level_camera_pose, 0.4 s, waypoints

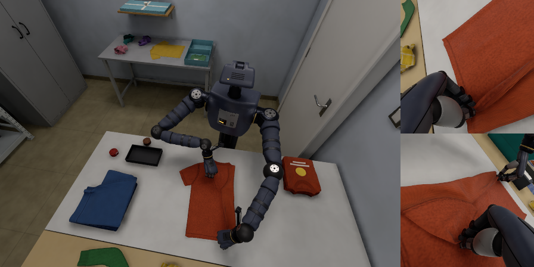R 95 1085 542, 0 100 0, 35 0 -94, 0, tips 14 42 125, 22 52 126, 2 49 126, -13 46 122, -28 49 109. L 157 1086 180, 27 96 0, 96 -27 -1, 0, tips 15 -40 125, 21 -51 126, 4 -48 126, -13 -47 121, -28 -49 109. Base. Camera 1908, 1 78 63, 100 -2 0
R524771386500600500535500406000t500500500i500500500m500500500r500500500l500500500 L539771295527596500596473499000t500500500i500500500m500500500r500500500l500500500 B500500500

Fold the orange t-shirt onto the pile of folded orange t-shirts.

R524771386500600500535500406010t501488499i499512500m501515500r500516500l499519501 L539772295527596500596473499009t500509499i500488500m500484500r500484501l499484501
